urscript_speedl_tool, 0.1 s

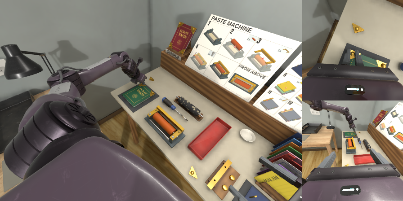R 256 398 79, -47 33 82, 83 -15 54, 110. L -62 623 689, 27 88 39, 83 0 -56, 13. Base. Camera 661, 0 76 65, 100 0 0

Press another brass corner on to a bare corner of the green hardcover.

speedl(in_tool([0.000, 0.000, 0.000, 0.00, 0.00, 0.00]), a=5) # right
rq_move(0) # right
speedl(in_tool([0.009, -0.001, -0.017, 0.00, 0.00, 0.00]), a=5) # left
rq_move(255) # left
set_base([0.000, 0.000, 0.00])
